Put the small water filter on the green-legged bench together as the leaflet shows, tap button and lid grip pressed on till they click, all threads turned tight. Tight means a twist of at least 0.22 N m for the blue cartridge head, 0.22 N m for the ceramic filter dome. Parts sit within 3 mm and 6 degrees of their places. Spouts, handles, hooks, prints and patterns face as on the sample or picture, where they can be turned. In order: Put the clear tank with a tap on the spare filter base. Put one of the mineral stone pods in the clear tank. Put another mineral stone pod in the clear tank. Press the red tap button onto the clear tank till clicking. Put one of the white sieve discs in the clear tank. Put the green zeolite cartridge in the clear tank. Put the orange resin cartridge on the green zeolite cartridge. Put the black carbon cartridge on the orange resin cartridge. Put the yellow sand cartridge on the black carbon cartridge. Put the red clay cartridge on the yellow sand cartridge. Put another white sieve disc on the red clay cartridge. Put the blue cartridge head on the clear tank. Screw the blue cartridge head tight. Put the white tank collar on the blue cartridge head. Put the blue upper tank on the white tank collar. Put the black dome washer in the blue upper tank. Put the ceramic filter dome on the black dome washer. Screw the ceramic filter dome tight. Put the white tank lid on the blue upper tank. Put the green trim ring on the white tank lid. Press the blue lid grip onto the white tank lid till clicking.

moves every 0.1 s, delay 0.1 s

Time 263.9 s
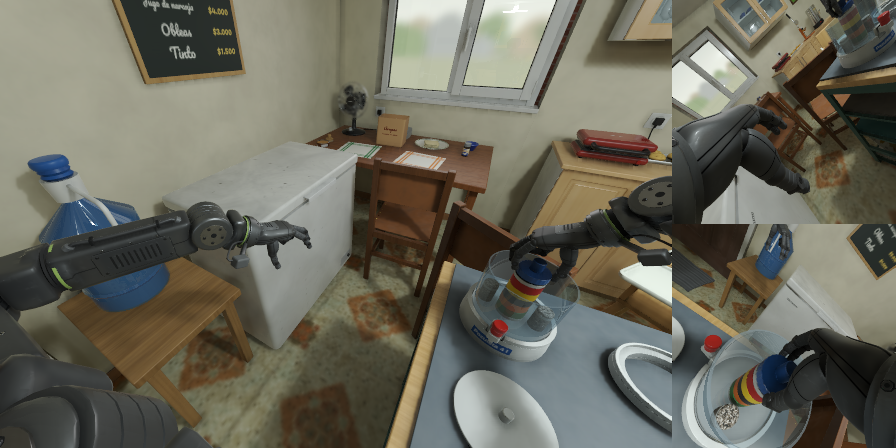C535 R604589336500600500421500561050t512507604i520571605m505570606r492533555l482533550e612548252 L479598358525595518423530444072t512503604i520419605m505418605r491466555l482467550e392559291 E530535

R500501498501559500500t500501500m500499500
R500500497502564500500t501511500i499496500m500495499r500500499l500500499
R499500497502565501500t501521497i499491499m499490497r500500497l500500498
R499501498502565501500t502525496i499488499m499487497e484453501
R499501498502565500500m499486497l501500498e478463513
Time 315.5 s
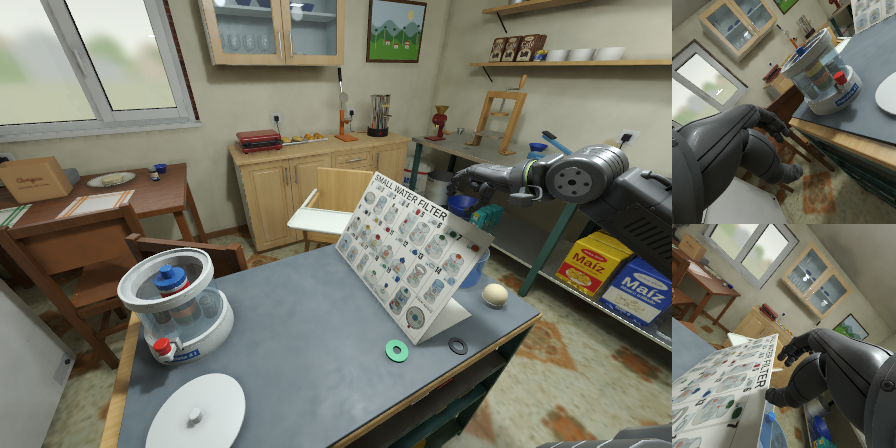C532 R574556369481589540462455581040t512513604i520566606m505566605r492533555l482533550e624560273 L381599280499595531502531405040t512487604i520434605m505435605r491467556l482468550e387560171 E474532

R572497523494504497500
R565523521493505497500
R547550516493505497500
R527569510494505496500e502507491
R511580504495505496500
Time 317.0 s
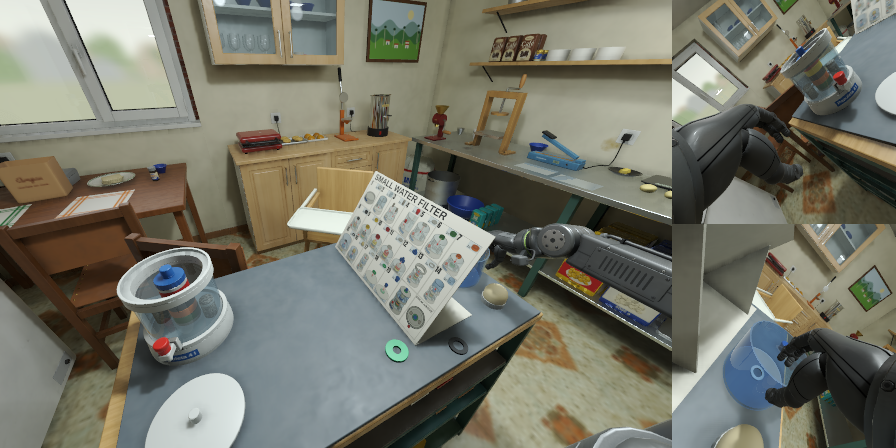C532 R603606378492597523470475592040t512513604i520566606m505566605r492533555l482533550e623559274 L381599280499595531502531405040t512487604i520434605m505435605r491467556l482468550e387560170 E474532

hold
hold
hold
L500500500
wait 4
Rt500499500i500502500
Rt500493501i499508501m500504501r499499505l501499502
Rt500485501i499516501m499513501r499503524l501497514
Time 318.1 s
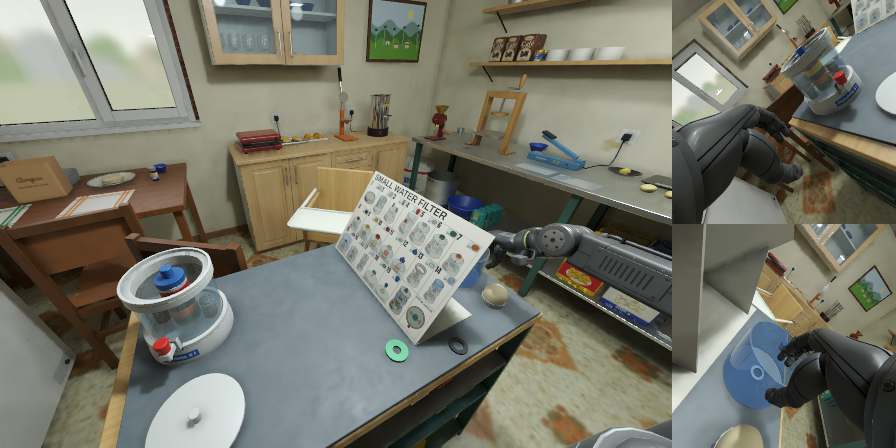C532 R603606378492597523470475592041t512513604i520567606m505566605r492533556l482533550e623559274 L381599280499595531502531405040t512487604i520434605m505435605r491467556l482468550e387560171 E474532

Rt501480499i498519499m498520500r498526543l499511534
Rt501483498i498514497m498519499r497550540l495540538
Rr497549522l494552522
Rr500530505
Rr501515498l498521494
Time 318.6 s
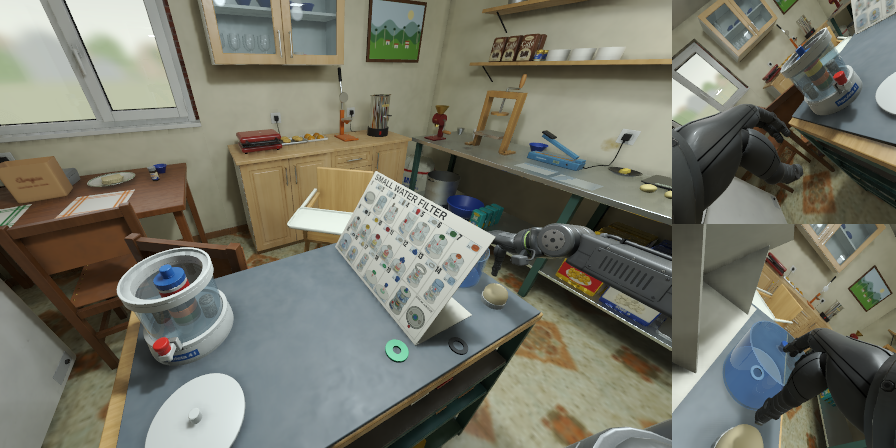C532 R603606378492597523470475592080t513490603i518586605m503589605r488580604l478573591e623559274 L381599280499595531502531405040t512487604i520434605m505435605r491467556l482468550e387560171 E474532

Ri500502500m500499500r501505499l500505499
Rt500505501i500496500m500494500r500495499l500485503
Rt500511501i500490500m500488500r500489500l500484504
R500500499t500514501i500488500m500488500r500489500l500497502
Rt500513500i500490500m500488500r500489500l500500501
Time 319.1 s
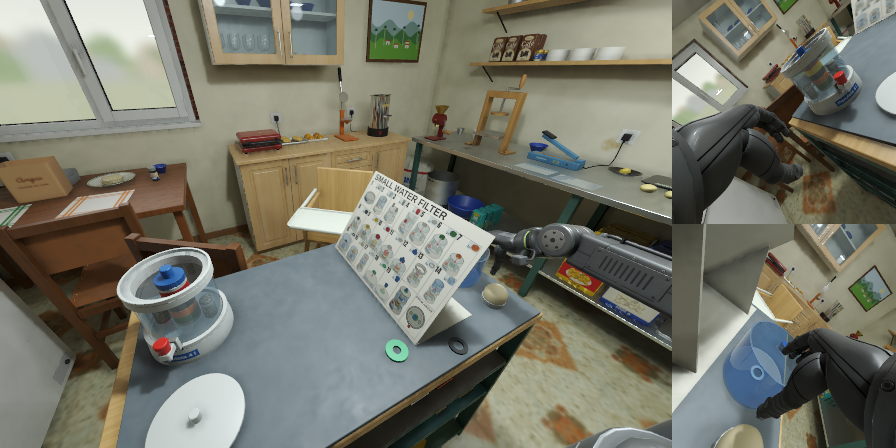C532 R603606378492597523470475592069t513497605i517578606m503581605r489579602l477570591e623559274 L381599280499595531502531405040t512487604i520434605m505435605r491467556l482468550e387560171 E474532

Rt499512500i500489500m500488500r500489500l500494500
Rt499512500i500489500m500488500r500489500l501491500
Rt500503500i500500499m500499500r500495500l500497499
Rt501508499i500498499m500499499r500495500l500498499
Rt500502500i500497500m500496500
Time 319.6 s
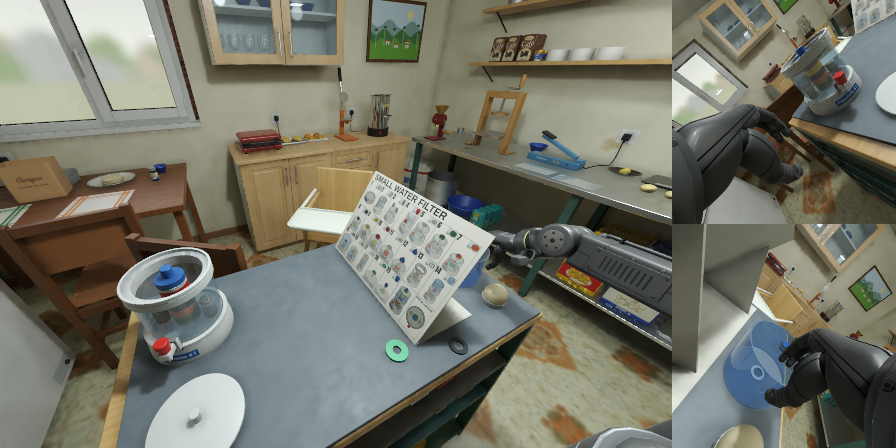C532 R603607378492597523470475592042t512512605i517567605m503568605r489566603l477567592e623559274 L381599280499595531502531405040t512487604i520434605m505435605r491467556l482468550e387560171 E474532

Rt500504500m500495500
Rm500496500
Rt500505500i500498500m500499500
Rt501511498i500495499m500498499
R500498499t500499500i501500500m500499500
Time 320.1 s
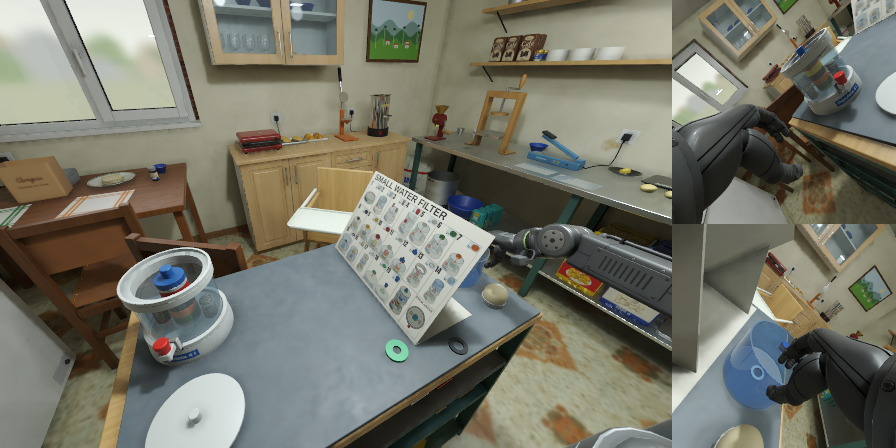C532 R603606378492597523470475592031t513518604i517562605m504563605r489563603l477564592e623559274 L381599280499595531502531405040t512487604i520434605m505435605r491467556l482468550e387560171 E474532

Rt500496500i500501500
R500499499
Ri500501500
hold
hold
hold
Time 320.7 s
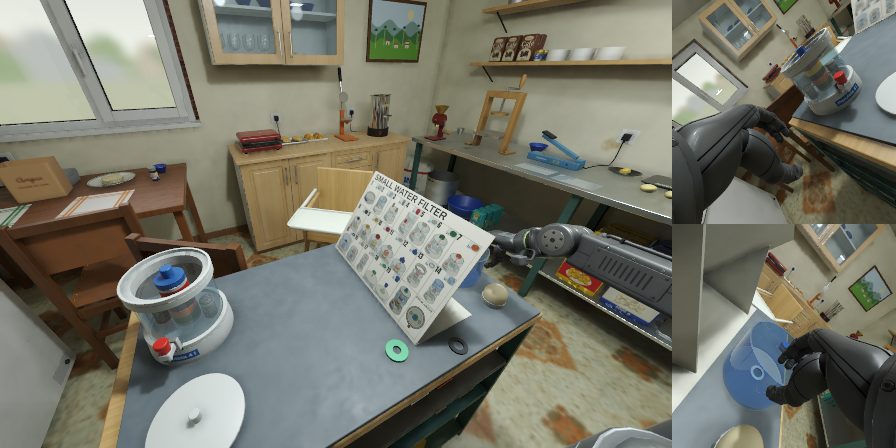C532 R603606378492597523470475592033t513516604i518562605m504562605r489563603l477564592e623559274 L381599280499595531502531405040t512487604i520434605m505435605r491467556l482468550e387560171 E474532

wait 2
R500505499
R500514499500500499500
R500523500
R499527500
R499527500e497505507
R499526499499500500500
